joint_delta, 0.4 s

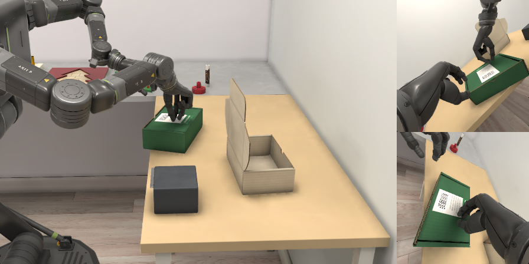R joints 68 23 -67 80 70 -61 -7, 559 -17 897, 0 0 -100, 55 83 0, 5, tips 15 37 124, 24 57 125, 6 57 125, -10 40 66, -21 39 60. L joints 96 58 -124 130 -13 -49 107, 465 143 936, 48 -23 -85, -79 30 -53, 24, tips 15 -27 124, 24 -67 125, 6 -66 125, -10 -40 66, -22 -39 60. Torso joints 298. Base. Camera 580 -1414 1455, 4 92 -40, 100 -4 1

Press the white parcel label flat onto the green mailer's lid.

R501580510604489496576510t500493500i500507500m500507500r500500500l501500500 L366414523477369355545499t499500500i500500500m500500500r500500500l500500500 T501 B500500500
